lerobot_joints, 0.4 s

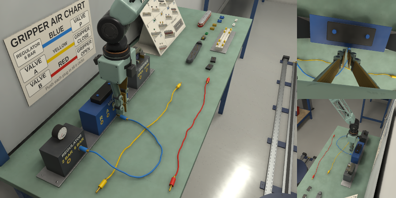R joints 40 50 93 -1 37 12, 675 -547 72, 0 -1 -100, -78 -63 1, 9. Torso joints 227. Base. Camera 916 181 750, -34 -69 -64, -90 44 0
{"j1.pos": 40.1, "j2.pos": 49.9, "j3.pos": 93.1, "j4.pos": -0.7, "j5.pos": 36.9, "j6.pos": 11.6, "grip.pos": 5, "t1.pos": 227.3, "forward.pos": 0.0, "left.pos": 0.0, "turn_left.pos": 0.0}

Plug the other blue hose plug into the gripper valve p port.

{"j1.pos": 40.2, "j2.pos": 50.0, "j3.pos": 92.7, "j4.pos": -0.7, "j5.pos": 37.2, "j6.pos": 11.5, "grip.pos": 0, "t1.pos": 227.3, "forward.pos": 0.0, "left.pos": 0.0, "turn_left.pos": 0.0}
